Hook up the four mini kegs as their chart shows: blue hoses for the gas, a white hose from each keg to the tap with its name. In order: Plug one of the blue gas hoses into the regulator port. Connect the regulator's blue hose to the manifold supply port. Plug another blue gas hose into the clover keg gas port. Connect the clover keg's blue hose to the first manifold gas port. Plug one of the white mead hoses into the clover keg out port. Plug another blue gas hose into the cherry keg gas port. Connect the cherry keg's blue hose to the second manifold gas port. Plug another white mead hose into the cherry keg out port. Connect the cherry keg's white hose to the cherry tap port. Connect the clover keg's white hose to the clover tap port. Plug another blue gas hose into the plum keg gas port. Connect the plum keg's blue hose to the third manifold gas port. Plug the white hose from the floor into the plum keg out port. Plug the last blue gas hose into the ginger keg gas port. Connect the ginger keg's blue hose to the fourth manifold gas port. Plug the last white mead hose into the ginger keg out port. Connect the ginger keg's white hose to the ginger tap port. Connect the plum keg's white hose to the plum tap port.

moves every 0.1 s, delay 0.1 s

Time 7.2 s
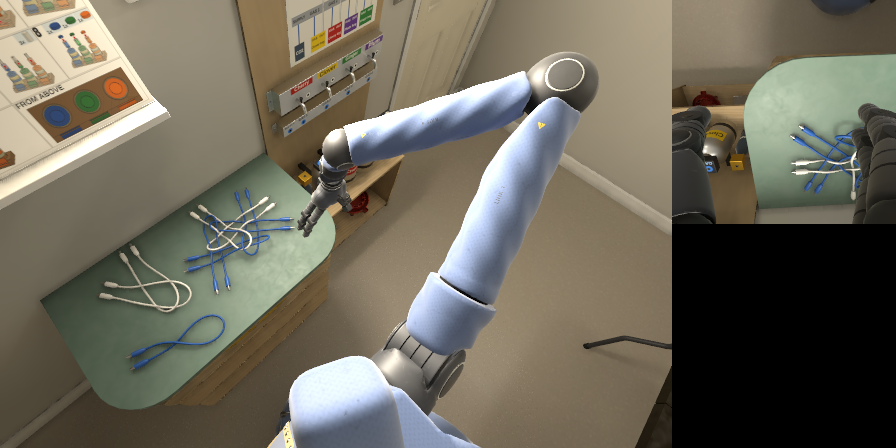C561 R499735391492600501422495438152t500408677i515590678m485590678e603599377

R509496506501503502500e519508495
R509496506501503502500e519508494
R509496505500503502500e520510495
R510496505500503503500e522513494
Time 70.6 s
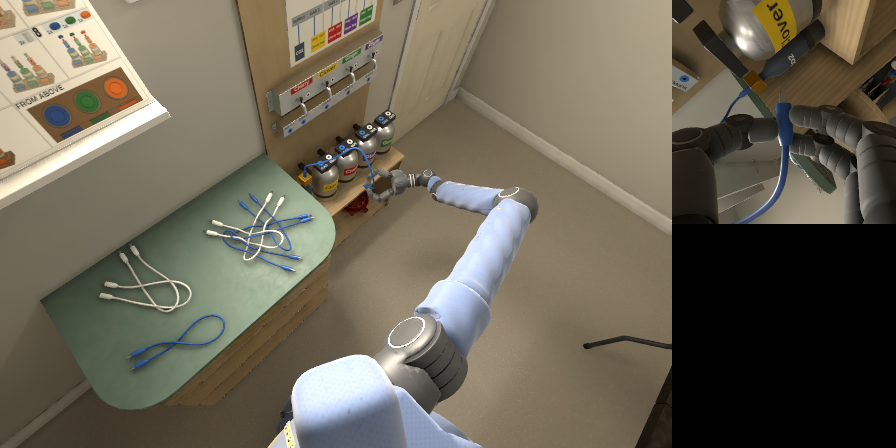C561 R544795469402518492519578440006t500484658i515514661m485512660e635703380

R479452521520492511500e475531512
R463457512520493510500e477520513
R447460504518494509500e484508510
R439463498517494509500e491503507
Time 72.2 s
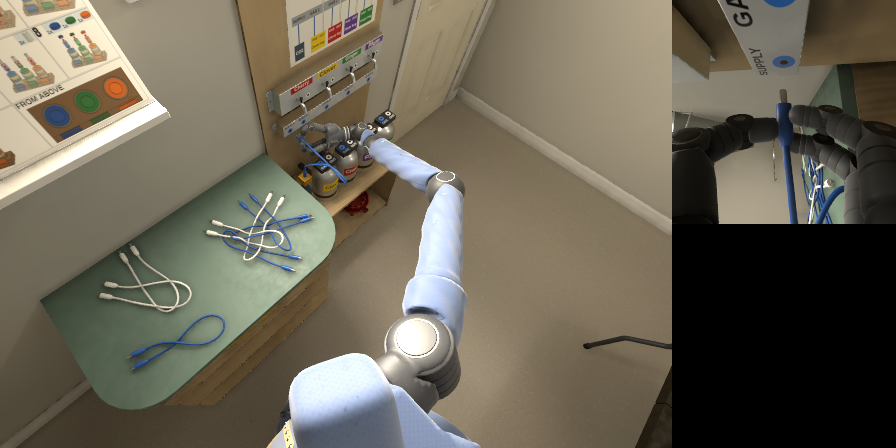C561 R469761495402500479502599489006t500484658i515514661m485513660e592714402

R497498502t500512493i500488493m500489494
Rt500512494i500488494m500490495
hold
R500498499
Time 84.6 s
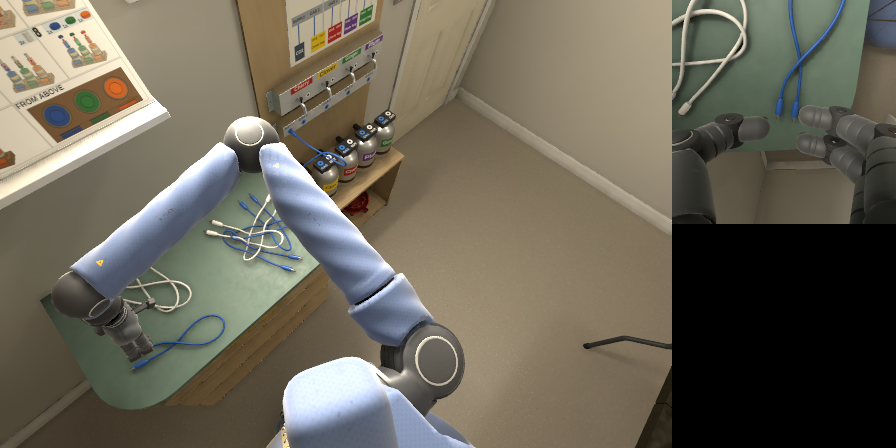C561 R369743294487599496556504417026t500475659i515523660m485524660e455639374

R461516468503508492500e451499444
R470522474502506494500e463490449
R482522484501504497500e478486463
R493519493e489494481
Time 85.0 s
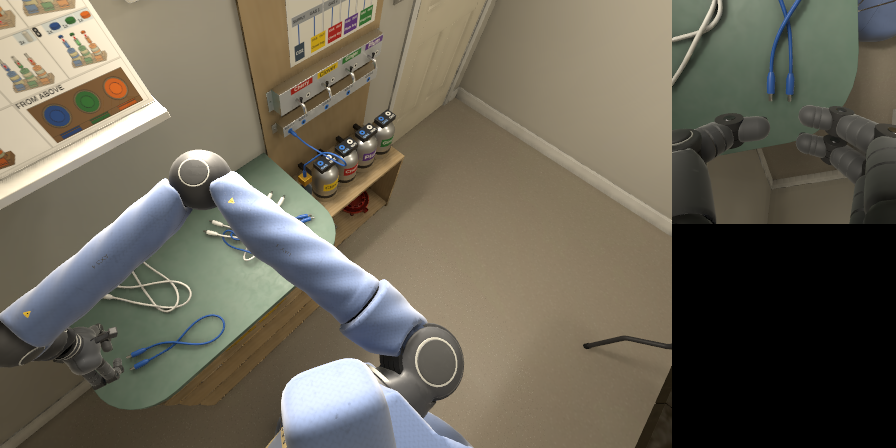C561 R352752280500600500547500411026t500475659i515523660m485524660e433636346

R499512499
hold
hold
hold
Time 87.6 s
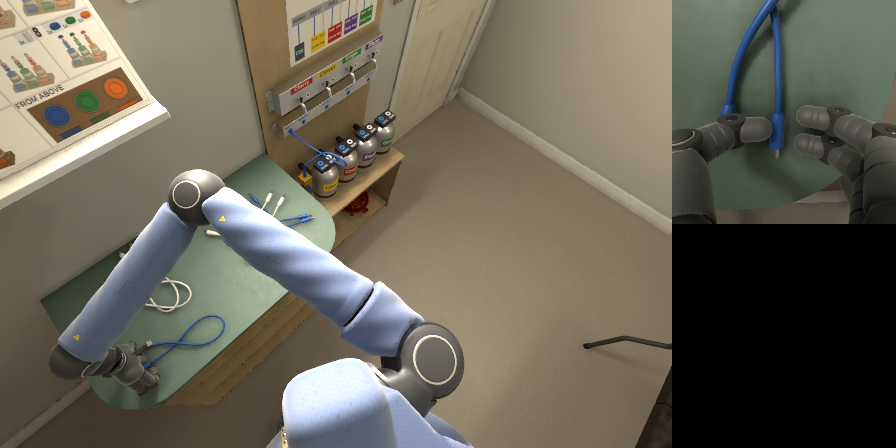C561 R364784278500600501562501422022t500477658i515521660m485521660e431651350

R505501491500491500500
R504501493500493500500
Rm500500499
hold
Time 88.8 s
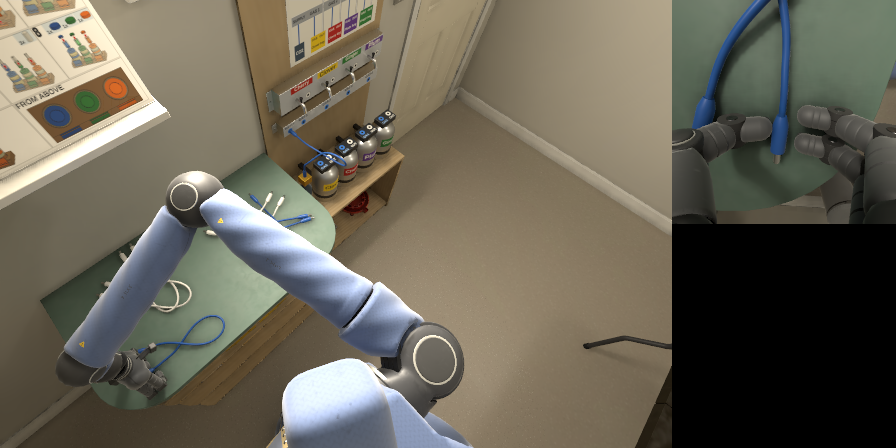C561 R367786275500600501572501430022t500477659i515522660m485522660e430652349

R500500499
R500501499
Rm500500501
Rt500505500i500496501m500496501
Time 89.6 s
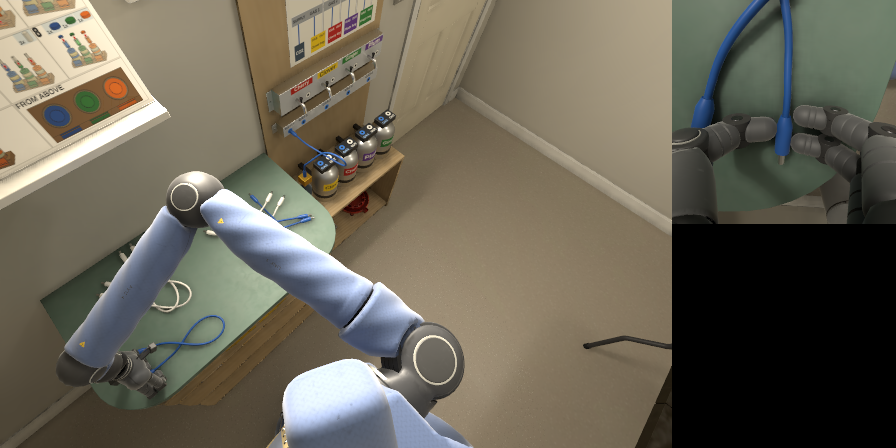C561 R367787275500600500572500430012t500482659i515517660m485517660e430652349

Rt500498500i500495500m500501500
Rt500499500i500499500m500499500
Rt500506496i500495497m500494497
Rt500514493i500491495m500489495
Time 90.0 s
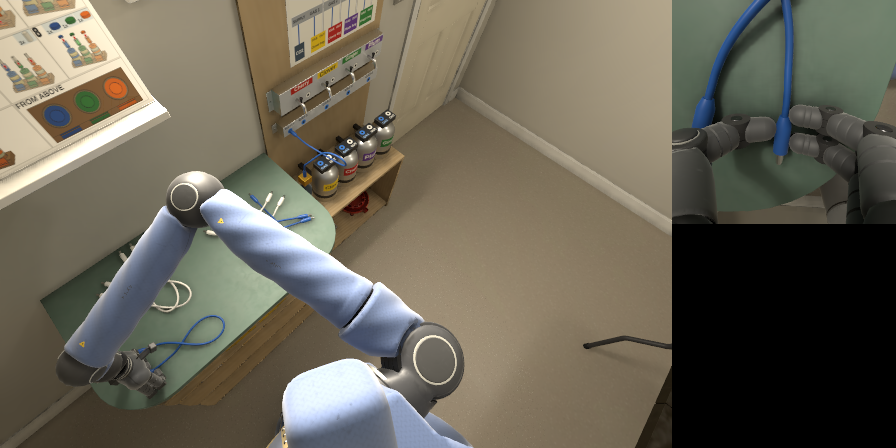C561 R367787275500600500572500430012t500481659i515514660m485516660e430652349

Rt500518490i500487493m500486493
Ri500487493m500486493
Ri500486493
Rt500514492i500487494m500487494
R501500499t500511494i500490495m500489495
Ri500489495
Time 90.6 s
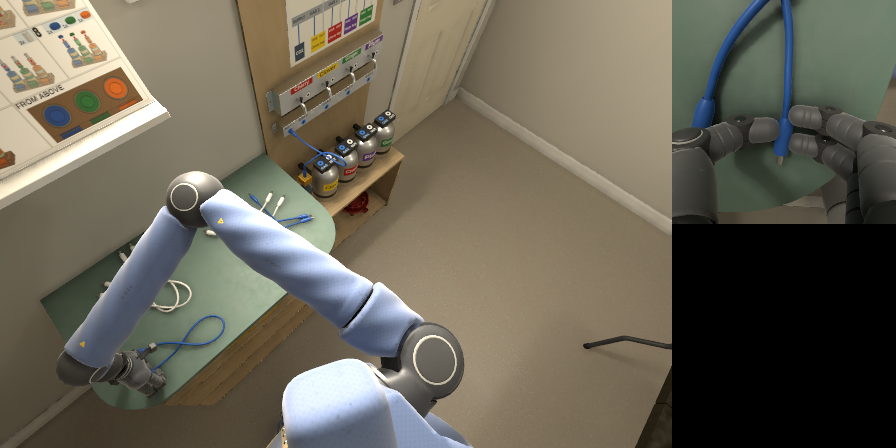C561 R367787275500600500572501430007t500484658i515513660m485515659e430652349

Rt500514492i500488494m500487494
Rt500515491i500487493m500486493
Rt500516491i500486493m500485493
hold
hold
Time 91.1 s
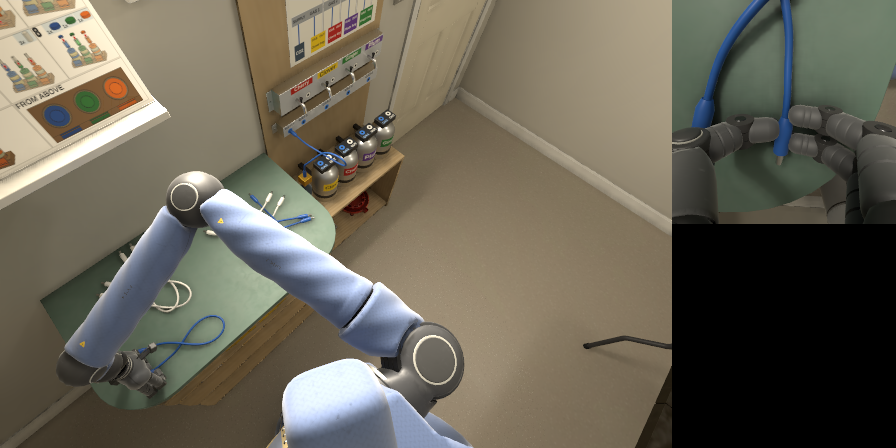C561 R367787275500600500572500430007t500485658i515513660m485515660e430652349

R500499499
R500497499
R500487499t500515491m500486493
R501475500t500512493i500489494m500489494
R501460501i500490495m500489495
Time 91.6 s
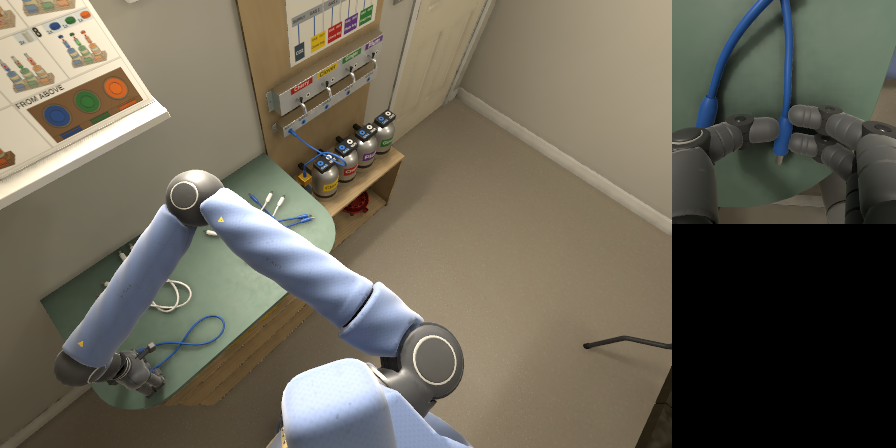C561 R367783275500600501572501430007t500485658i515513660m485515660e431651349

R503449503499502500500
R505440506497506502500t500513493i500488494m500487494e524467518
R507438509495511505500t500515491i500486493m500486493e534469529
R509436513492518508500t500517490i500485492m500485492e545477542
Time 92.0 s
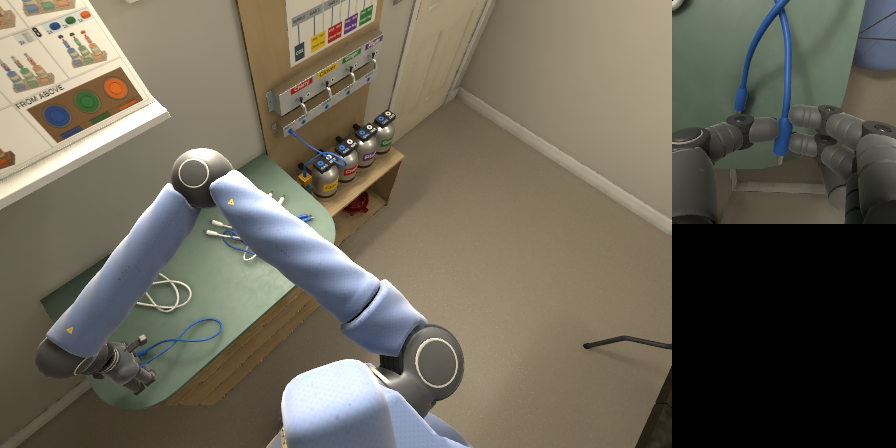C561 R369759278496600497566501425007t500484658i515513660m485515660e441635357

R511435516489523510500e554486551
R513435519487526511500e561491554
R515437520486526511500m500484492e564495551
R515437521484526510500e567501549
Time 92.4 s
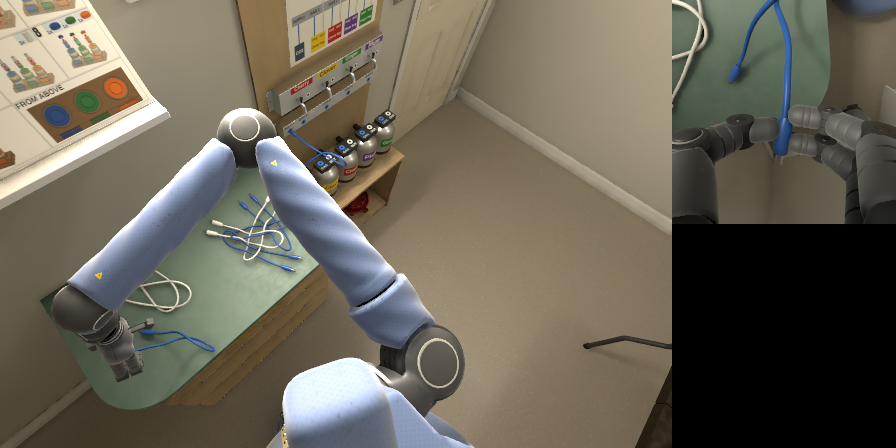C561 R373735284480597486540495409007t500485658i515513660m485515660e457630373

R515436521482526509500e569505546
R514435521480526508500e570508542
R514435521479525508500e569511537
R514436522478524507500e568515533
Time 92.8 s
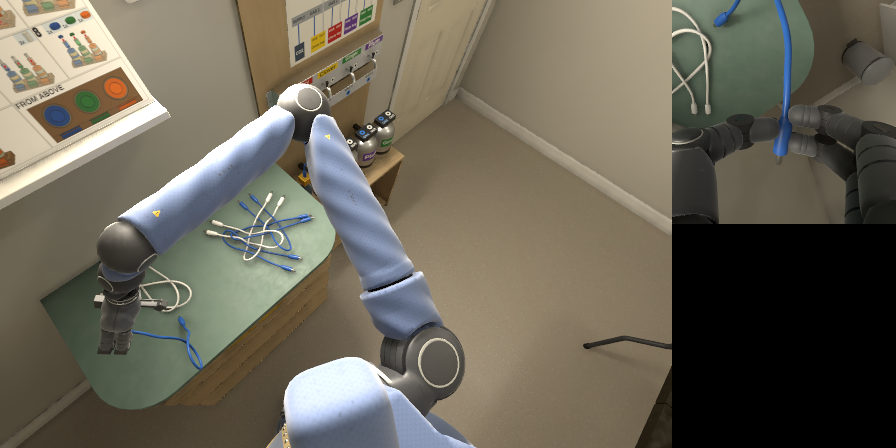C561 R379705295458586472503470405007t500485658i515513660m485514660e492631395

R514435521477523506500e566517529
R514435521475522506500e564520524
R514435521474521505500e562521521
R514436521473519504500e559524519
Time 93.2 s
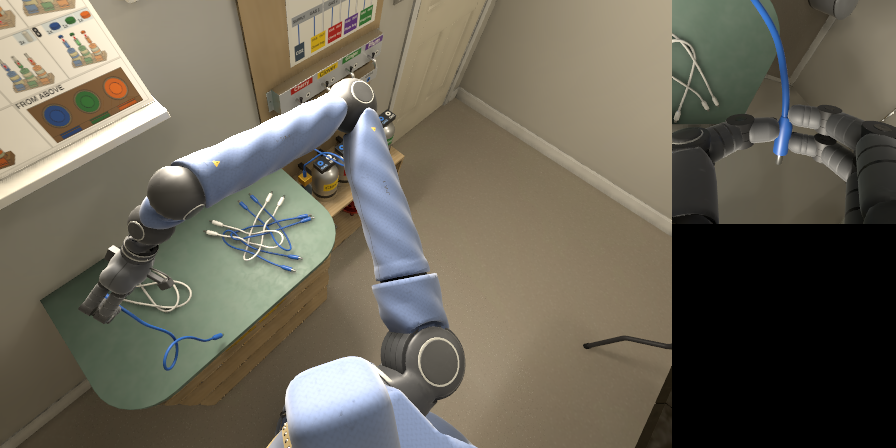C561 R384681303443573462480443420007t500485658i515513660m485514660e511634403

R513436520472518504500e554525515
R511438519471516504500e550526512
R510441517472515503500
R508452514477512503500
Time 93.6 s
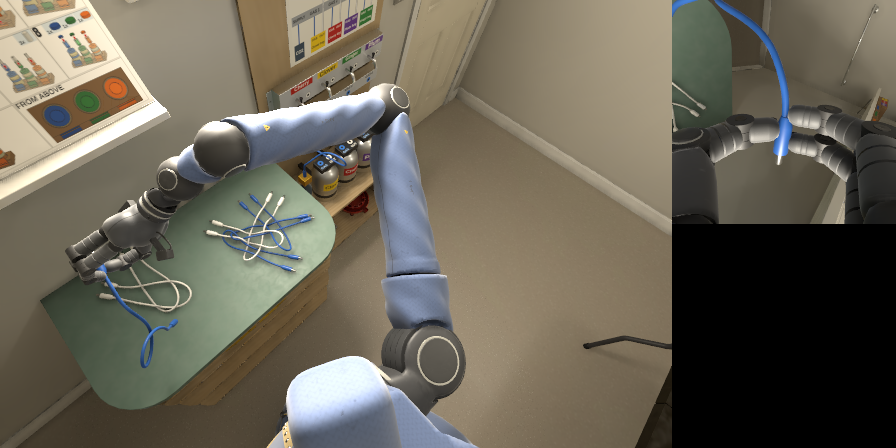C561 R389652312428552453465415460007t500485658i515513660m485514660e536644410

R506464510483508502500
R504480506490504501500
R502490504495502501500
hold
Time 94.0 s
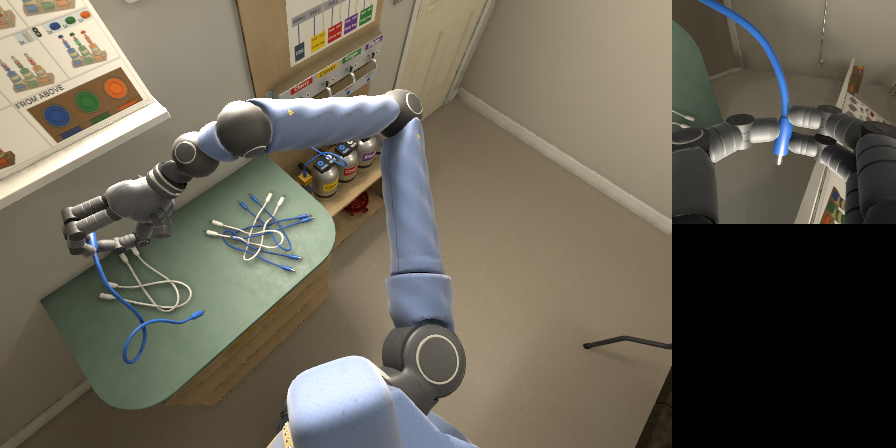C561 R391642316424543451464410476007t500485658i515513660m485514660e541647411

Rt500516490i500486492m500485492
Rt500513493i500489494m500488494
Rt500512493
hold
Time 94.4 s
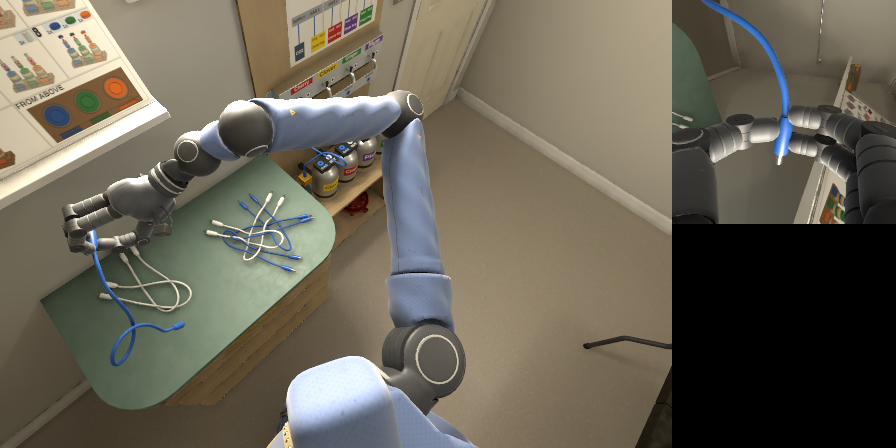C561 R391642317424542451464409477007t500484658i515513660m485514660e542648412

hold
hold
R499499497
hold
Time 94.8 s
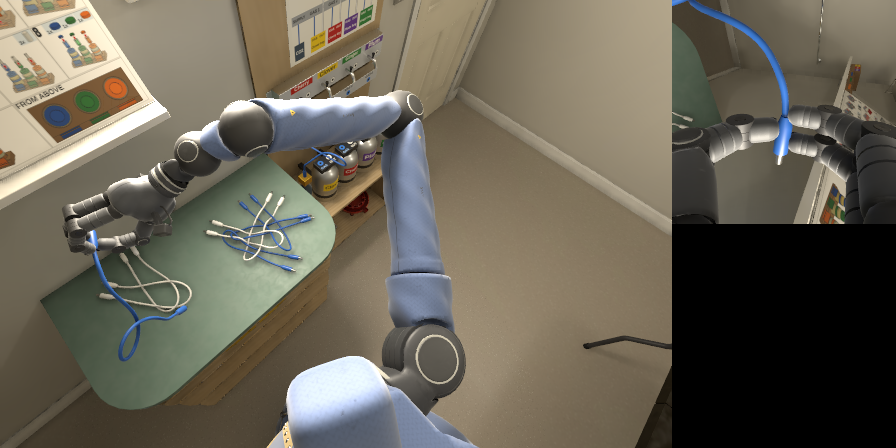C561 R391642316424542451464409477007t500484658i515513660m485514660e542648412

hold
hold
hold
B500495500
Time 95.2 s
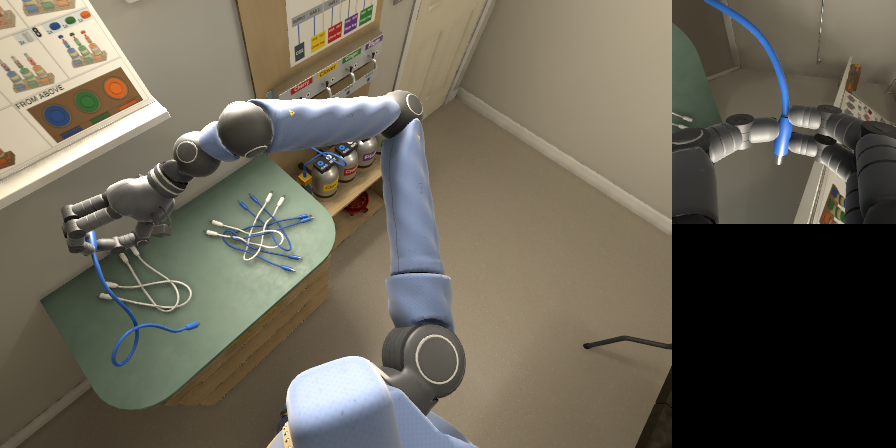C561 R391642316424542451464409477007t500484658i515513660m485514660e542648412

B500485500
B501474500
B501466500
B501463500
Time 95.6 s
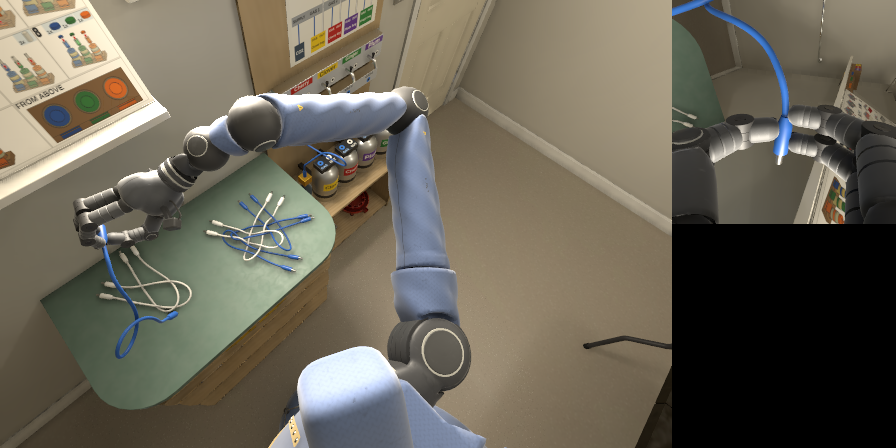C561 R396642321424542451464409477007t500484658i515513660m485514660e546648416

B500468500
B500478500
hold
hold
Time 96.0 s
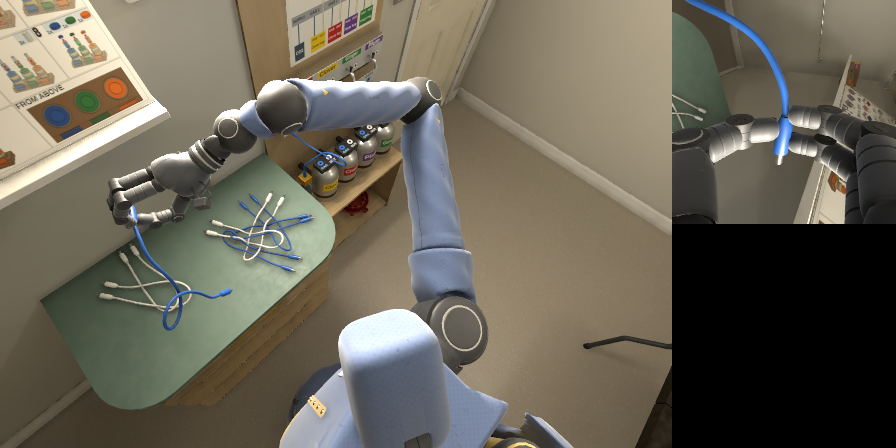C561 R405642330424542451465409478007t500484658i515513660m485514660e554648424

hold
hold
hold
hold
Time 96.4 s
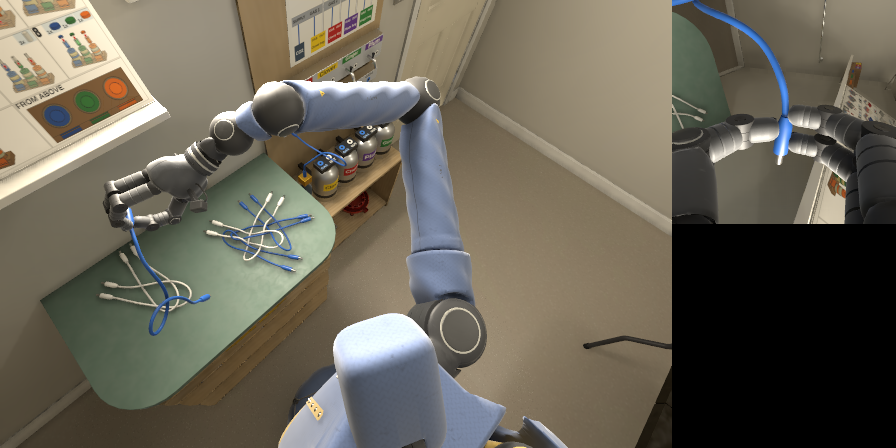C561 R405642329424542451464409477007t500484658i515513660m485514660e555648425

hold
hold
hold
hold
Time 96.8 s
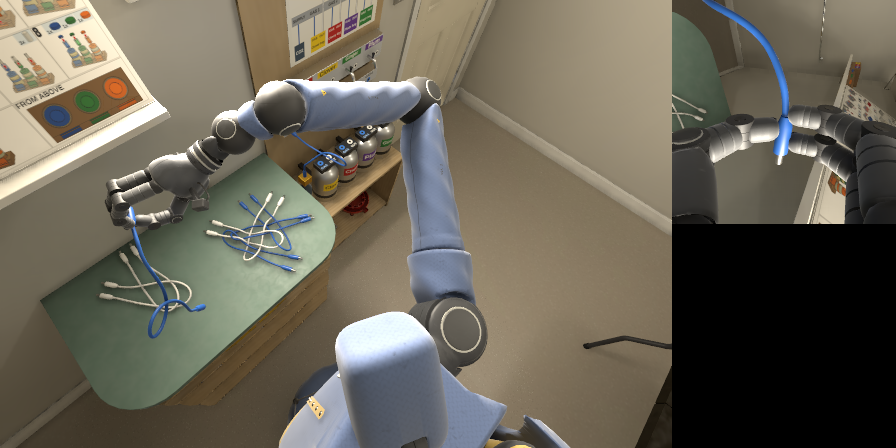C561 R405642329424542451464409477007t500484658i515513660m485515660e555648425

hold
hold
hold
R500499498
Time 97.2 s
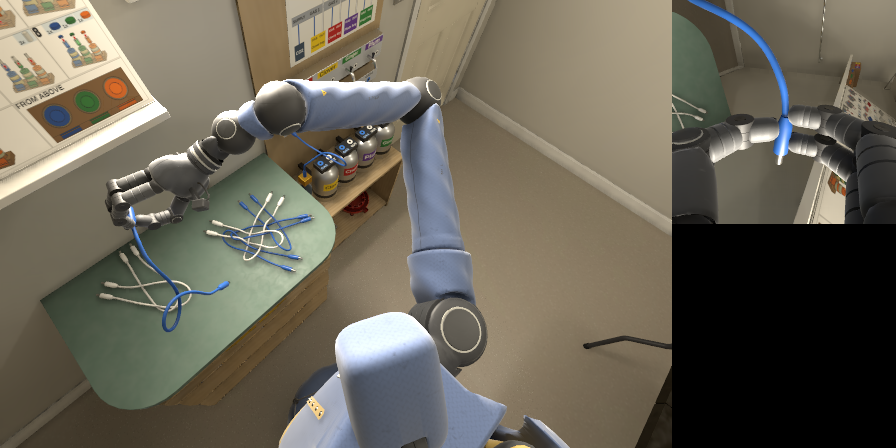C561 R405642330424542451464409477007t500484658i515513660m485515660e555648425

hold
hold
hold
hold
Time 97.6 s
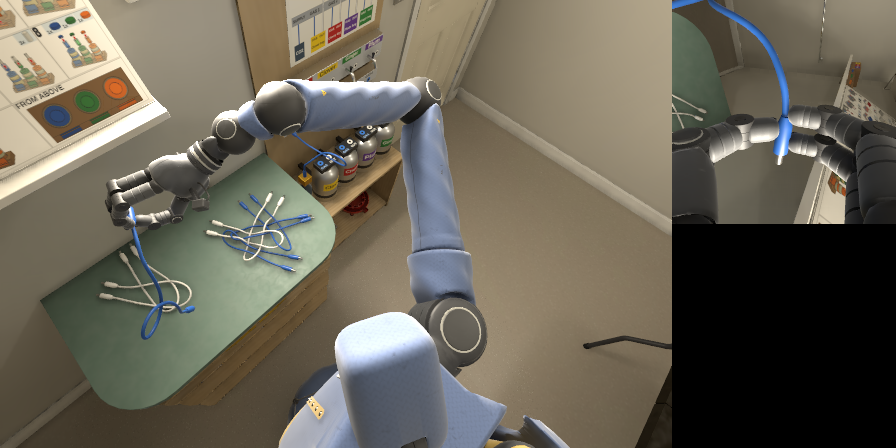C561 R405642329424542451464409477007t500484658i515513660m485514660e555648425

hold
hold
hold
hold
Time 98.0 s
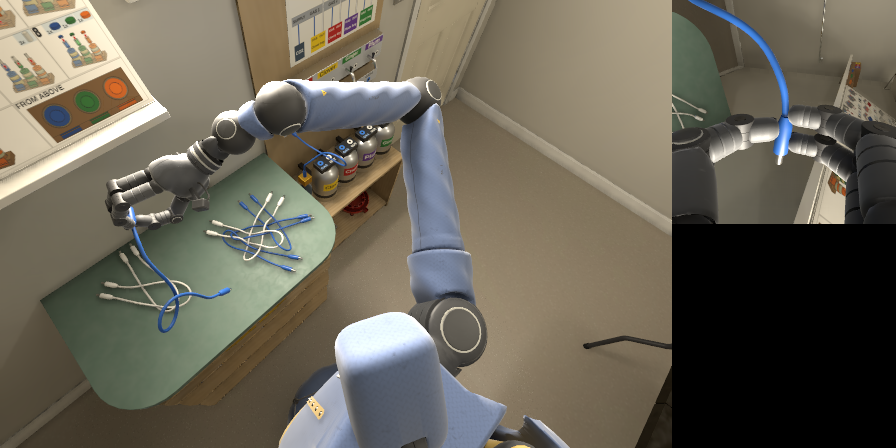C561 R405642329424542451464409477007t500484658i515513660m485515660e555648425

hold
hold
hold
R503499500
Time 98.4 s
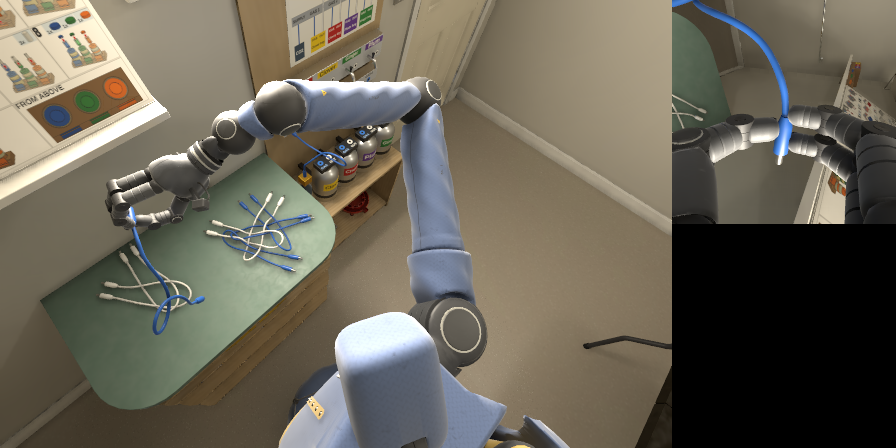C561 R405642329424542451464409477007t500484658i515513660m485514660e555648425

R506499503
R512499508
R516499511499500501500
R522500515498501502500t500513493
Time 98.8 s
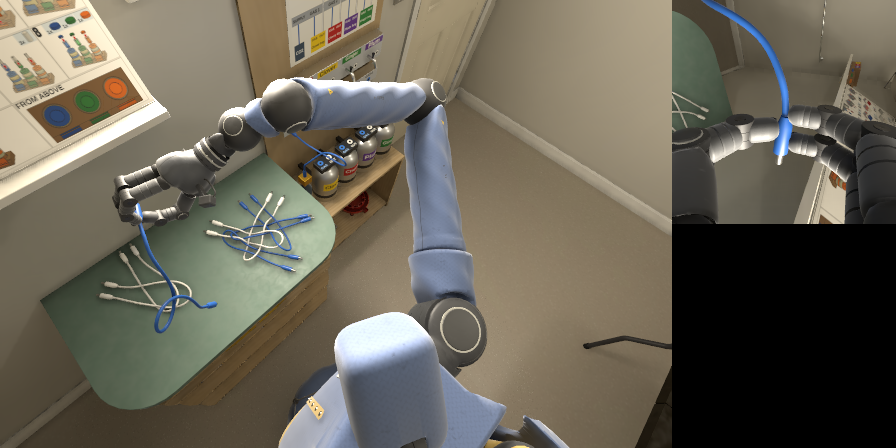C561 R408642332423542451464409477007t500484658i515513660m485515660e559649425

R528501519496502504500t500515491i500487493m500486493
R534501524494503506500t500516490i500486492m500485492e561529497
R539503528493503507500t500517489i500485491m500484491
R543503532492503507500
